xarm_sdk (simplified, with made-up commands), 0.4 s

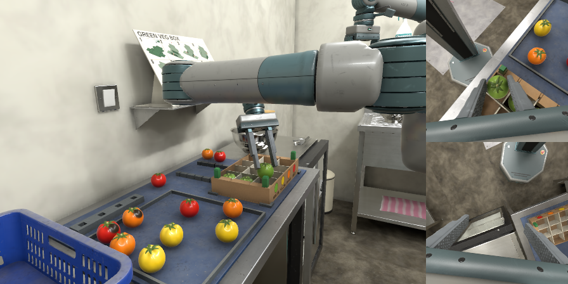R 490 -256 380, 0 0 -100, 0 100 0, 128. L 463 203 121, -50 13 -86, 25 97 0, 48. Base. Camera -189 709 405, 87 -43 -24, -45 -89 -5
right.set_servo_cartesian([490.1, -255.7, 379.8, -180.0, -0.2, 180.0])
right.set_gripper_position(850)
left.set_servo_cartesian([462.5, 202.6, 120.6, 179.7, -30.9, 165.8])
left.set_gripper_position(317)
base.move(0.0, 0.0, 0.0)

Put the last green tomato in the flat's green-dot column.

right.set_servo_cartesian([490.2, -255.4, 380.1, -180.0, -0.1, 180.0])
left.set_servo_cartesian([463.3, 203.5, 80.7, 180.2, -30.9, 165.6])
left.set_gripper_position(307)
base.move(0.1, -0.1, 0.0)
